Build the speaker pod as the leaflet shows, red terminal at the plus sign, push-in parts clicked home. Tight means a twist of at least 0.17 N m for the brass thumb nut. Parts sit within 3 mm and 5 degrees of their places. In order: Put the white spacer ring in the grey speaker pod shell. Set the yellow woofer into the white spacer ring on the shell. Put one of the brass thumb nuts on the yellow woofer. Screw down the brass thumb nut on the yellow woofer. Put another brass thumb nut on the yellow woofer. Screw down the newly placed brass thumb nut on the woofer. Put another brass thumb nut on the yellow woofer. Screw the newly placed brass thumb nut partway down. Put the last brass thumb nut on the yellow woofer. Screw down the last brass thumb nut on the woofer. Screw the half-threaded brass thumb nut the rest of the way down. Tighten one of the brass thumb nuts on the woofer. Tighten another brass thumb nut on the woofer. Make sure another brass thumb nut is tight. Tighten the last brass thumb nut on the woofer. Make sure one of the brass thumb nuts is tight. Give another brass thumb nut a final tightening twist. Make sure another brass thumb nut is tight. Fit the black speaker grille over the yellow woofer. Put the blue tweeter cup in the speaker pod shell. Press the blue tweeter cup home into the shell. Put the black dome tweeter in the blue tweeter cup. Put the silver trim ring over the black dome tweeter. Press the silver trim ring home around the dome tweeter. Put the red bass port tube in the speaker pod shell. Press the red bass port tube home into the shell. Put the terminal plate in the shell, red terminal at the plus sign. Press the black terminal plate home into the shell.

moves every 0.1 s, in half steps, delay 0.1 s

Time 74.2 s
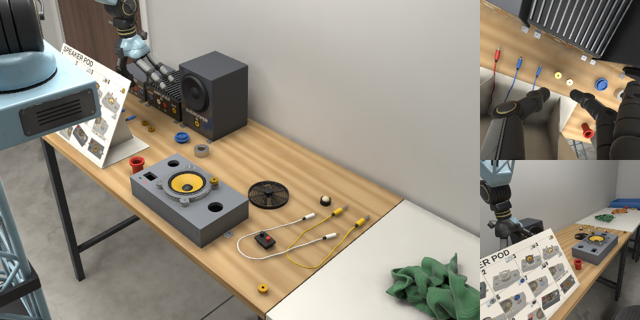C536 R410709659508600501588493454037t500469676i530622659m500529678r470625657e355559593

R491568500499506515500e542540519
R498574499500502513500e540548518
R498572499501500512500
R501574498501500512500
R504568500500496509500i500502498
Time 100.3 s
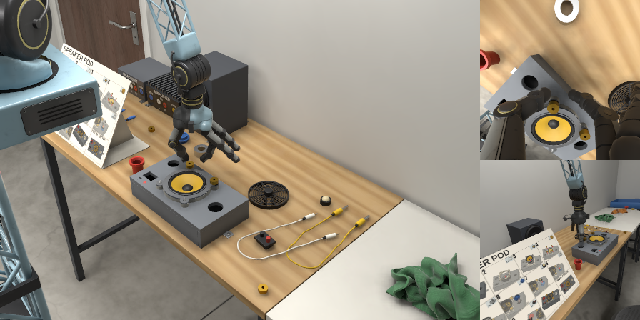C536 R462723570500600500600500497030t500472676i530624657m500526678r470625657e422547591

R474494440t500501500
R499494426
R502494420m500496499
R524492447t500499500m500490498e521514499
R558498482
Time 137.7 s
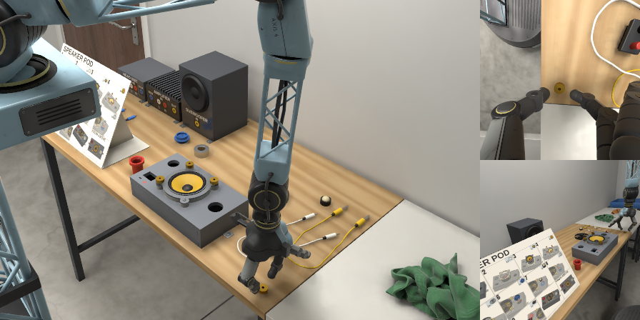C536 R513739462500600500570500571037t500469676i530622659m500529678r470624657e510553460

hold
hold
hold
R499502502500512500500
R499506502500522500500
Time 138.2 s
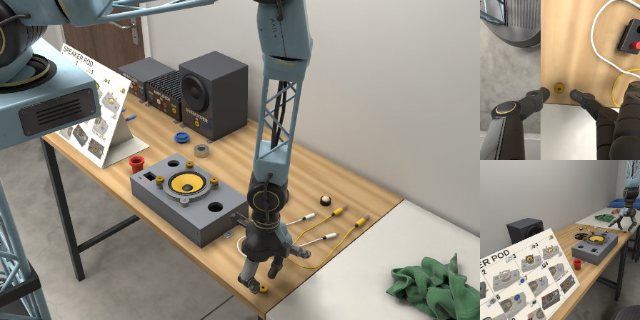C536 R513739462501600501572499570037t500469676i530622659m500529678r470624657e510554460

R500514500500530500500
R500522500500530500500
R500526500500520500500
R500522500500508500500t500501500i500502498m500499500
R498514499t500505500m500495500
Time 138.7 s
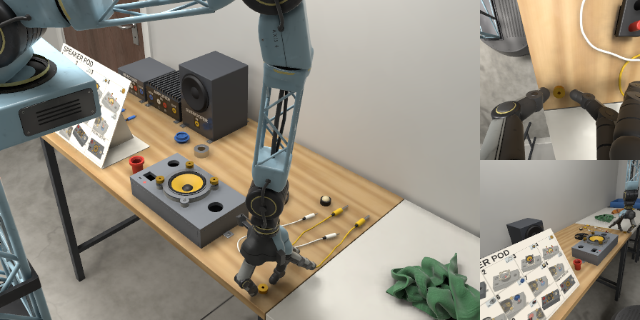C536 R513744462501600501584499555037t500469676i530622659m500529678r470624657e511559459

R498508499t500508500m500492500
Rt500511500i500503497m500490500
R502502501t500504499i500503498m500495499r500499500
Rt500509497i500499500m500488496r500496503
Rt500513496i500495504m500482493r500493506
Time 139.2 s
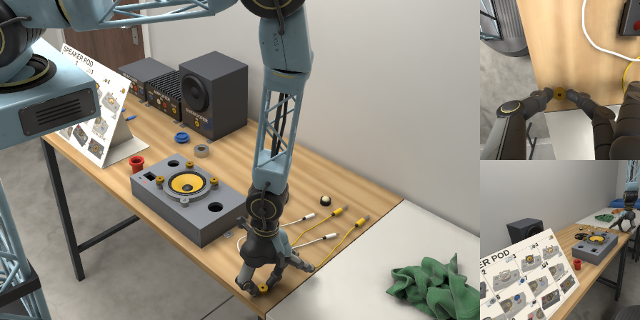C536 R513745462500600500584499555021t500476675i530622659m500520677r470620661e511559459

Rt500513496i500492506m500481493r500493506
Ri500492506r500494504
Rt500513496i500492506r500495504
Ri500492505r500495503
Ri500492505r500493504
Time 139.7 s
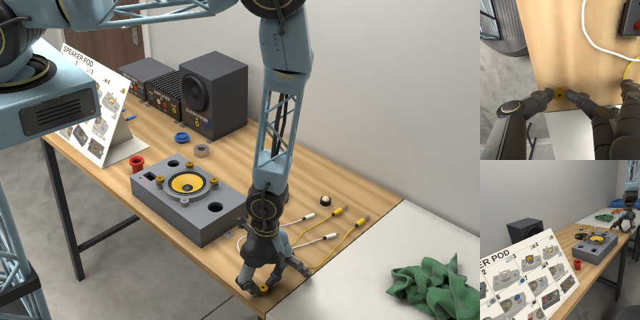C536 R513745462501600500584499555018t500477675i530611668m500519677r470610668e511559459

R500494500t500512496i500492505r500495503
R499480502i500492505r500494503
R491460513500504500500i500492505r500494503
R473440531500510500500
R459432551500514500500i500497501r500494503
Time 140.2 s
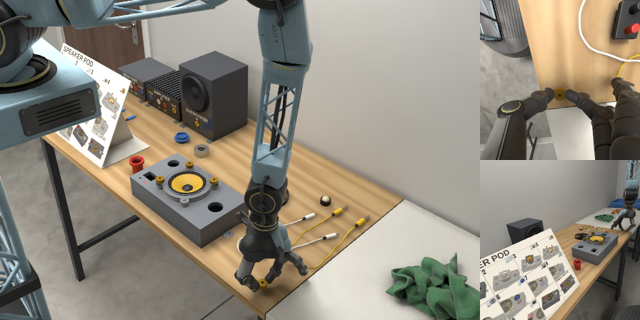C536 R511738464501600500585499552018t500478675i530599675m500519677r470601674e510552461

R445436564500516500500e487438540
R441444573500520500500e487448545
R436450578499522502500i500497501r500497501e487456549
R436456578499522502500e487462552
R433460580502522501500e489468553
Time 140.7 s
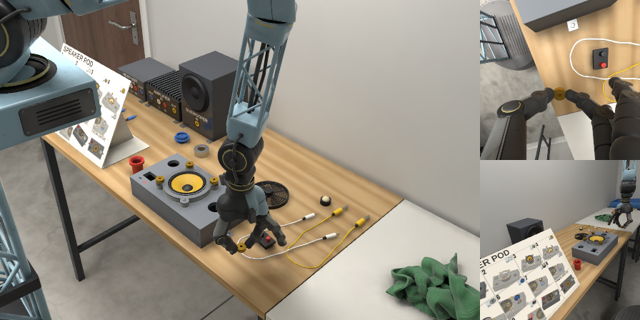C536 R496724482501600500593499537018t500478675i530596676m500519677r470595676e506539472

R433462580502522501500e489474553
R432466582502522501500e490478551
R434470583499522502500e490484551
R432474582499522502500e492492552
R431478584500522500500e494498553
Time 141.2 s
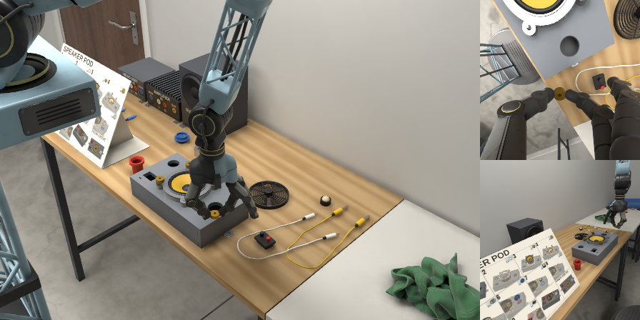C536 R480716502501600500598499518018t500478675i530595676m500519677r470595676e504534485

R431482584502522501500
R432494582502522501500
R436506578500522500500
R449518562500518500500
R470524538502510501500
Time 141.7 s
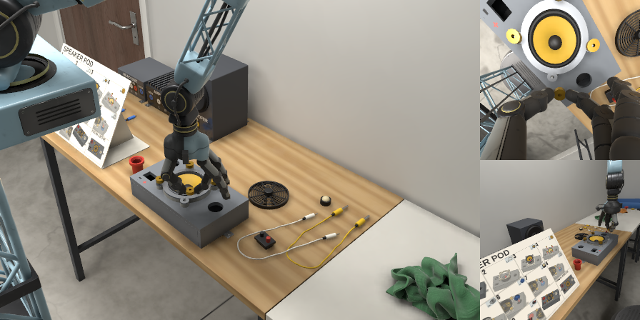C536 R464715522502600499600498499018t500478675i530595676m500519677r470595676e504540500

R487522516502504501500
R496512503
R500504500
hold
hold
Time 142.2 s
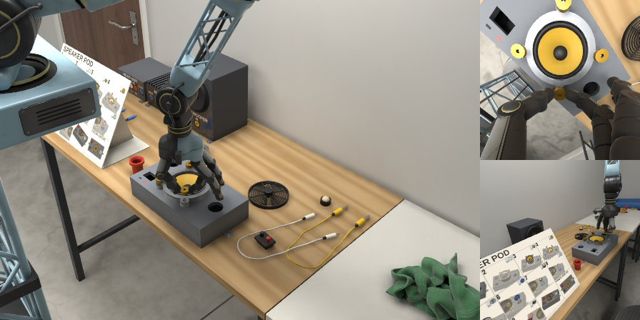C536 R462718524502600500600498498018t500478675i530595676m500519677r470595676e506544500

hold
hold
R498506499
R496512498499500497500
R497516496
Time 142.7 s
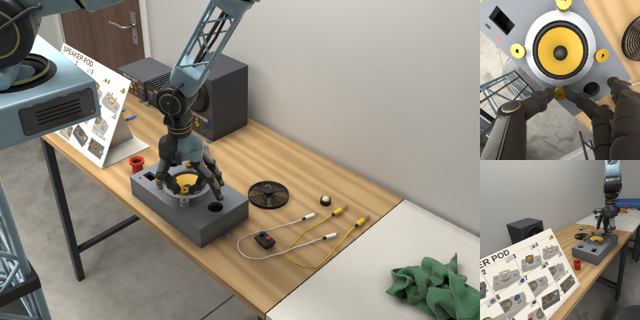C536 R462719523502600500600498498018t500478675i530595676m500519677r470595676e506546500

R498514499
R500512500
R500510500
hold
hold
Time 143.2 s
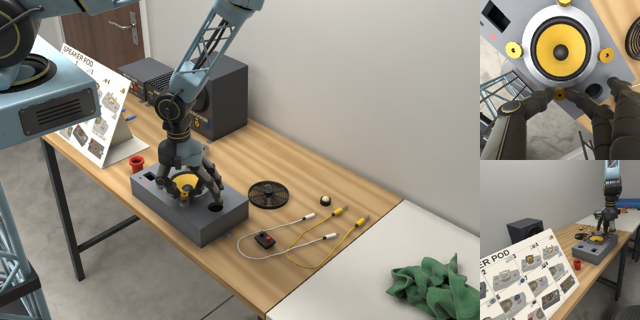C536 R461722523503600500600497498018t500478675i530595676m500519677r470595676e507549500

R500500500
hold
hold
Rt500506498m500490497
R500502500t500501500m500499500e502504496
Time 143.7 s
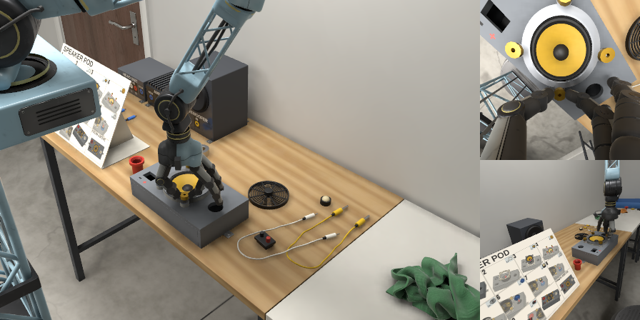C536 R461722523503600500600497498019t500477675i530595676m500519677r470595676e507549500

Rt500499500m500501500e502504496
hold
R501498498501502503500t500499500m500501500
R502498496502502505500
R502496496t500498500m500503500
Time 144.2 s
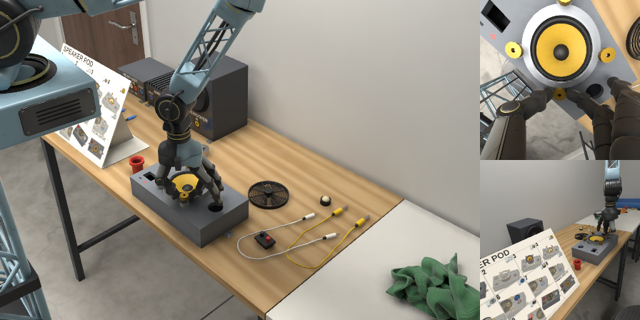C536 R462722523501600500600499497023t500475676i530595676m500521678r470595676e507549499

R501498498t500498499
Rt500498499m500502499
Ri500505497m500501500r500505497
Rt500499500i500516491m500501500r500516491
R497500510i500520488m500502501r500520488
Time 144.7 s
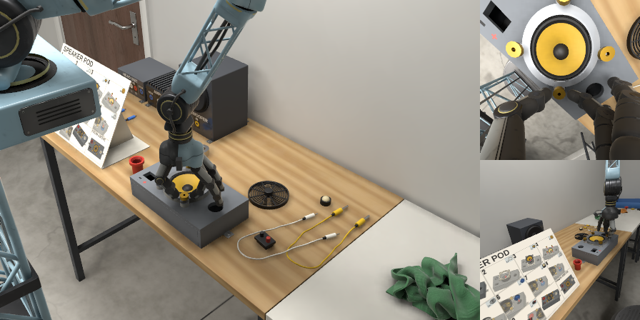C536 R462722523500600500600500497028t500473675i530600673m500524678r470600673e507549498

R496498527t500500501i500519488r500518489
R486496538499498502500i500512492r500512492
R472496533t500500501i500509494r500509493e494504535
R472498506i500507495r500507494
R489504468
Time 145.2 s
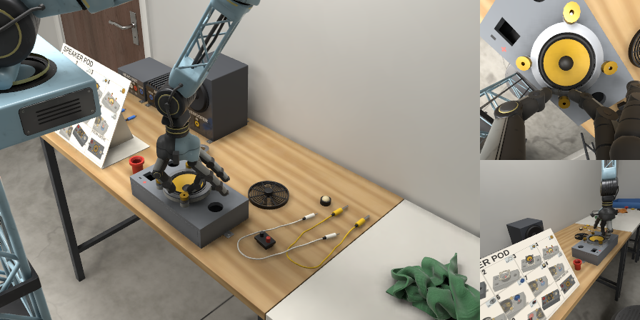C536 R457721529500600500600500498029t500473676i530623659m500525678r470621659e506549505

R500508437i500502498
R493508420500502500500r500502499
R504506428i500502498m500493498
R546502458i500503497m500492498
R563500504m500498500
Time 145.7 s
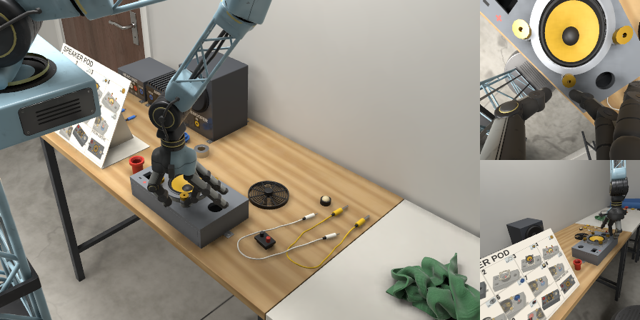C536 R460723514500600500600500497030t500472676i530622659m500526678r470625657e509551490

R536498549e485470553
R505494574e480484575
R504490576
R496490563i500504496
R456496534t500507498
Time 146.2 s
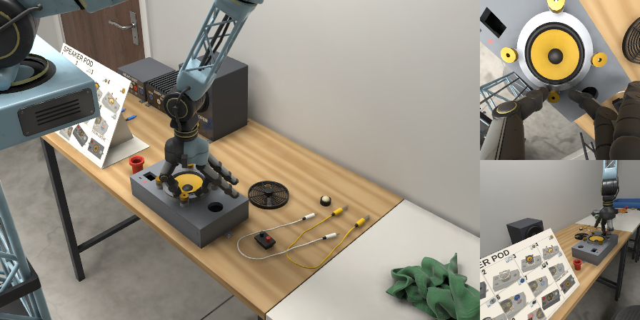C536 R465721528500600500600500497032t500470677i530622659m500525678r470625657e505545505

R437502495
R464506460t500501500
R494508436
R494508419m500499499
R505506427m500492498e517512426
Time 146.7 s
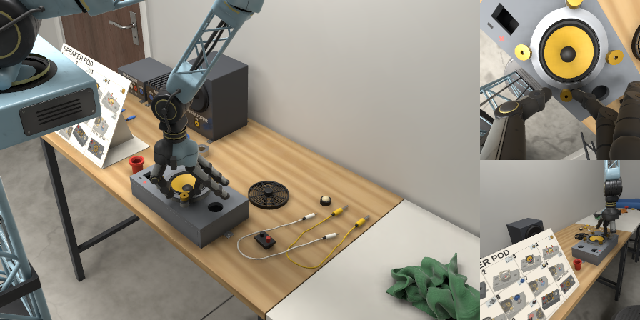C536 R458723520500600500600500497036t500472676i530622659m500532680r470625657e509552497

R546502458m500492498e502482456
R564500507m500498500e489464508
R537498547e483474552
R506494572m500501500e480480580
R504490576e474480583
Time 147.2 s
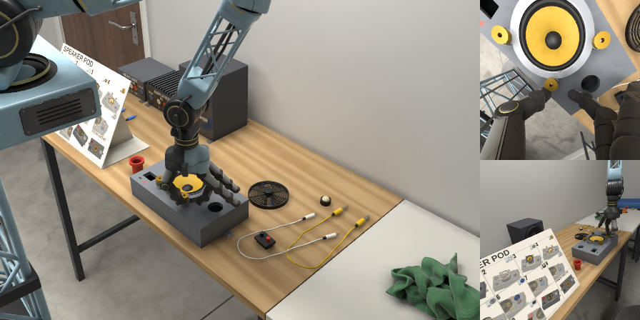C536 R464722521499600500600501497034t500467677i530622659m500525678r470625657e507547499

R496490565t500505498e479486563
R456496534t500508498e496516531
R436500493t500504499e512534495
R464506460t500501500e521532459
R494508436e523524431
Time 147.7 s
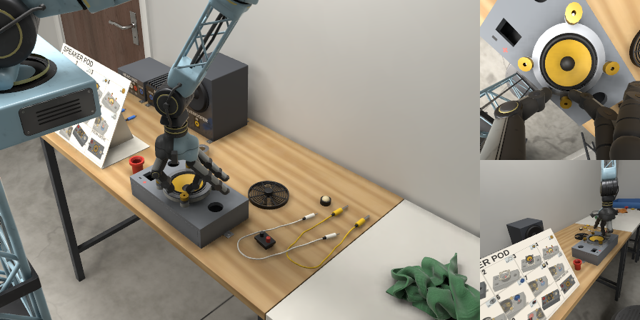C536 R457722527501600500600499497031t500473676i530622659m500527678r470625657e506549505

R494510419e524526416
R505506427m500492499
R545502460m500492499
R564500507m500498500
R537498547
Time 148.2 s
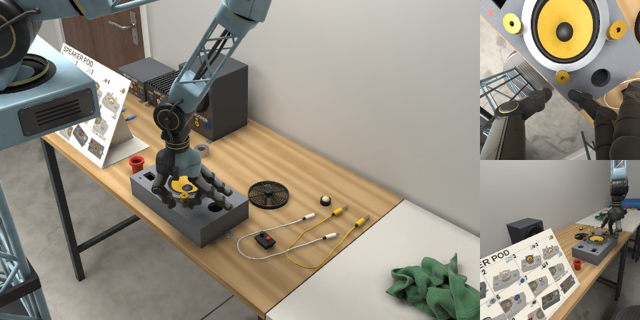C536 R464723515500600500600500497029t500473676i530622659m500525678r470625657e508549493

R506494572
R504488578
R496490565e481486560
R456496534t500507498e497516528
R436502493e513536491
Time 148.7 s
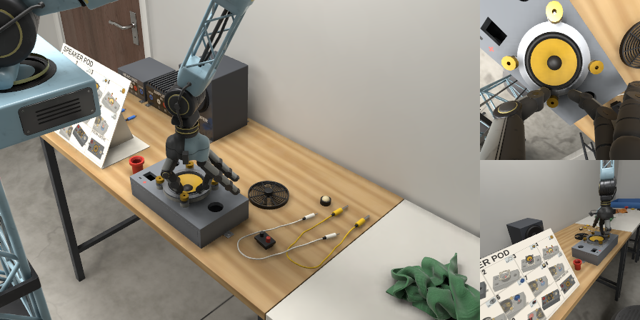C536 R462721530500600500600500497030t500471676i530622659m500525678r470625657e504546508

R464506460t500501500e521534459
R494508436e523524431
R494510419e525524419
R505506427m500493498e516512428
R545502460m500492498e502480461
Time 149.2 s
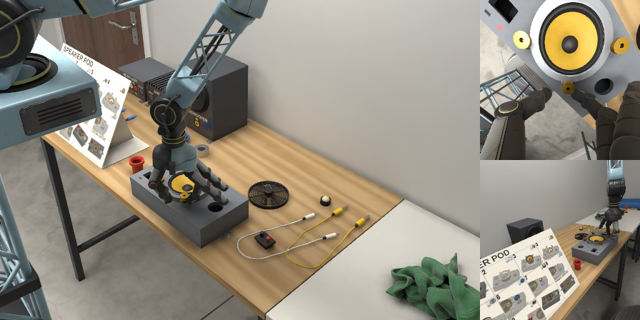C536 R457723516500600500600500497031t500472676i530622659m500527679r470625657e509552494

R562500506m500498500e488464510
R537498547e482472554
R507494571m500501500e478480579
R504490576e475478581
R496490565e480486562
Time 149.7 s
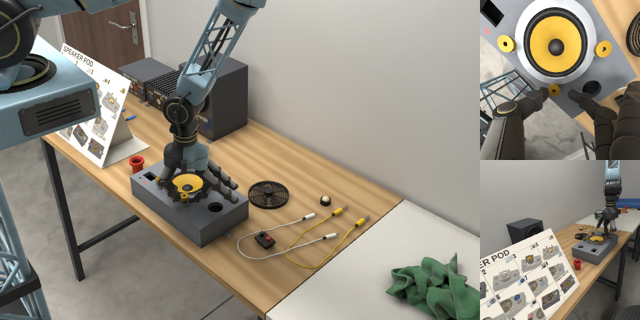C536 R465722525500600500600500497035t500466677i530622659m500525678r470625657e505546504

R458496535t500508498e495512533
R436502493t500504499e512534495
R462506459t500501499e521534459
R493508438e525524432
R496510420e525524419
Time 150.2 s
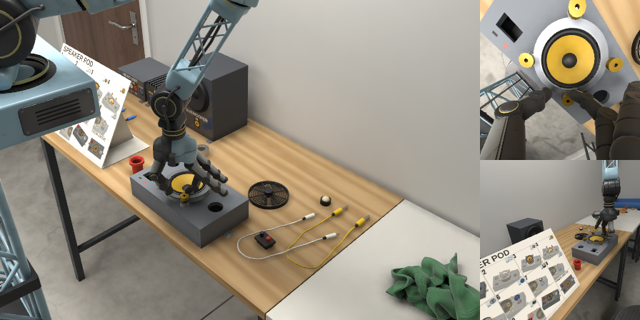C536 R458722524501600500600499498036t500473676i530622659m500532679r470625657e507550503

R505506427m500492499e516514428
R546502458m500491498e502478461
R563498504m500498500e487466507
R536498549e482472554
R507494571e478482579
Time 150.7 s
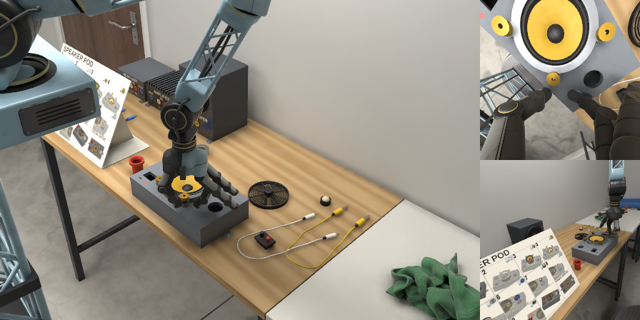C536 R465723518500600500600500497029t500472676i530622659m500525678r470625657e507547497

R504490576e474478583
R505492561e479482559
R483498525t500508499e495504524
R467500486t500504500e510518485
R477500462t500501500e518516460
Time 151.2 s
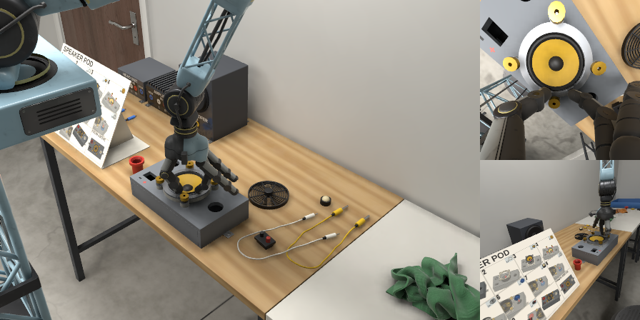C536 R462722528500600500600500497029t500473676i530622659m500525678r470625657e504546508

R493502461e515514456
Re507508472
hold
R500500500
R500500500
